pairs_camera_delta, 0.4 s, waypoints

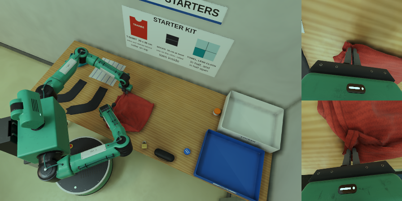R -336 163 1559, -5 45 89, 93 35 -12, 6. L -215 -71 1691, -4 48 87, 93 34 -15, 5. Base. Camera 2303, 3 -48 -88

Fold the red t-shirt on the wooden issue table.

R: position x=+8 y=-11 z=-34 rotation rx=+0.7 ry=-2.2 rz=+1.3 grip=-5 | L: position x=+7 y=-13 z=-30 rotation rx=+1.1 ry=-2.2 rz=+1.3 grip=-2 | base forward=+0 left=+0 turn_left=+0.0
